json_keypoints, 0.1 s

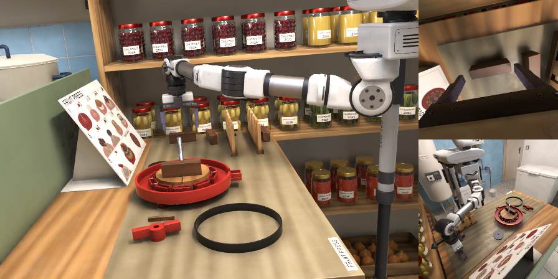R 767 -441 71, 0 -1 -100, -100 -6 0, 110. Base. Camera 669 1052 432, 0 -96 -27, -100 2 -8
{"arm": {"points": [767.8, -440.1, 190.9, 832.0, -437.1, 70.6, 702.7, -445.2, 71.1]}, "base": [0.0, 0.0, 0.000]}

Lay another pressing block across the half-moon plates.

{"arm": {"points": [765.1, -437.2, 174.2, 829.3, -434.2, 53.9, 700.0, -442.4, 54.5]}, "base": [0.0, -0.1, 0.000]}
